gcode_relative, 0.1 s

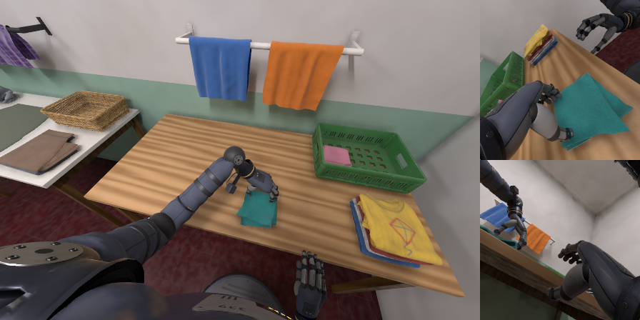R 282 -158 2, 99 4 -14, 14 0 99, 70, tips 15 5 125, 21 89 126, 4 90 126, -13 90 122, -28 91 108. L 459 16 48, 4 -2 -100, 4 100 -1, 70, tips 15 -4 124, 21 -89 126, 4 -89 125, -13 -90 122, -27 -91 109. Base. Head 14 48. Camera 127 19 627, 65 16 -74, 24 -97 0

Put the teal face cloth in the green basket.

T1 G91 G1 X0.5 Y0.1 Z-1.1 A0.0 B0.0 C0.0 S74.9
T1 M100 (thumb) 0.0 -3.7 0.0
T1 M100 (index) 0.0 2.4 0.0
T1 M100 (middle) 0.0 2.8 0.0
T1 M100 (ring) 0.0 2.4 0.0
T1 M100 (little) 0.0 2.4 -1.1
T2 G91 G1 X0.0 Y-0.1 Z-2.6 A0.0 B0.0 C0.0 S71.6
